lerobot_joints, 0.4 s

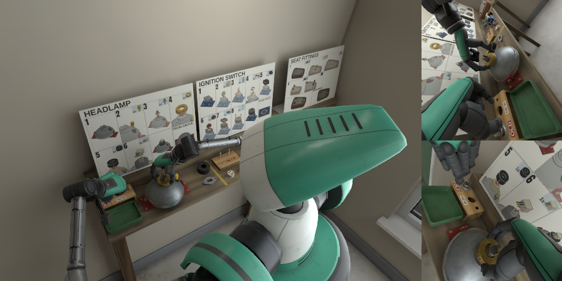R joints 72 35 -70 110 43 -80 54, 512 -26 101, 0 0 -100, 96 28 0, 45, tips 12 17 124, 25 76 126, 6 78 125, -10 40 60, -21 39 54. L joints 58 50 -44 98 92 -67 -69, 552 159 128, 42 -7 -90, 8 100 -4, 18, tips 15 -24 124, 15 -70 126, 7 -43 74, -10 -40 66, -22 -39 59. Torso joints 254. Base. Camera -73 428 901, 49 -60 -63, -75 -66 5
{"right_j1.pos": 72.3, "right_j2.pos": 34.6, "right_j3.pos": -69.8, "right_j4.pos": 110.3, "right_j5.pos": 43.4, "right_j6.pos": -79.7, "right_j7.pos": 53.9, "right_grip.pos": 47, "right_thumb_x.pos": 12.2, "right_thumb_y.pos": 16.8, "right_thumb_z.pos": 124.2, "right_index_x.pos": 24.6, "right_index_y.pos": 76.4, "right_index_z.pos": 125.6, "right_middle_x.pos": 6.3, "right_middle_y.pos": 77.6, "right_middle_z.pos": 125.4, "right_ring_x.pos": -9.9, "right_ring_y.pos": 40.3, "right_ring_z.pos": 60.2, "right_little_x.pos": -20.9, "right_little_y.pos": 39.3, "right_little_z.pos": 54.2, "left_j1.pos": 58.2, "left_j2.pos": 50.2, "left_j3.pos": -43.8, "left_j4.pos": 97.9, "left_j5.pos": 91.7, "left_j6.pos": -67.5, "left_j7.pos": -69.3, "left_grip.pos": 19, "left_thumb_x.pos": 15.0, "left_thumb_y.pos": -23.5, "left_thumb_z.pos": 124.1, "left_index_x.pos": 15.1, "left_index_y.pos": -70.2, "left_index_z.pos": 125.6, "left_middle_x.pos": 6.7, "left_middle_y.pos": -43.2, "left_middle_z.pos": 73.8, "left_ring_x.pos": -10.1, "left_ring_y.pos": -40.5, "left_ring_z.pos": 66.2, "left_little_x.pos": -21.7, "left_little_y.pos": -39.5, "left_little_z.pos": 59.4, "t1.pos": 253.7, "forward.pos": 0.0, "left.pos": 0.0, "turn_left.pos": 0.0}

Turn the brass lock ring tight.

{"right_j1.pos": 71.7, "right_j2.pos": 32.1, "right_j3.pos": -69.7, "right_j4.pos": 110.1, "right_j5.pos": 38.8, "right_j6.pos": -86.2, "right_j7.pos": 63.4, "right_grip.pos": 31, "right_thumb_x.pos": 20.0, "right_thumb_y.pos": 41.7, "right_thumb_z.pos": 118.9, "right_index_x.pos": 22.3, "right_index_y.pos": 63.2, "right_index_z.pos": 123.5, "right_middle_x.pos": 5.8, "right_middle_y.pos": 63.8, "right_middle_z.pos": 122.1, "right_ring_x.pos": -9.9, "right_ring_y.pos": 41.3, "right_ring_z.pos": 56.8, "right_little_x.pos": -21.1, "right_little_y.pos": 40.4, "right_little_z.pos": 51.8, "left_j1.pos": 58.3, "left_j2.pos": 50.1, "left_j3.pos": -44.0, "left_j4.pos": 98.0, "left_j5.pos": 91.5, "left_j6.pos": -67.5, "left_j7.pos": -69.1, "left_grip.pos": 18, "left_thumb_x.pos": 15.4, "left_thumb_y.pos": -23.1, "left_thumb_z.pos": 124.1, "left_index_x.pos": 15.4, "left_index_y.pos": -70.2, "left_index_z.pos": 125.3, "left_middle_x.pos": 6.6, "left_middle_y.pos": -43.4, "left_middle_z.pos": 73.5, "left_ring_x.pos": -10.1, "left_ring_y.pos": -40.3, "left_ring_z.pos": 65.9, "left_little_x.pos": -21.6, "left_little_y.pos": -39.6, "left_little_z.pos": 59.2, "t1.pos": 253.9, "forward.pos": 0.0, "left.pos": 0.0, "turn_left.pos": -0.1}
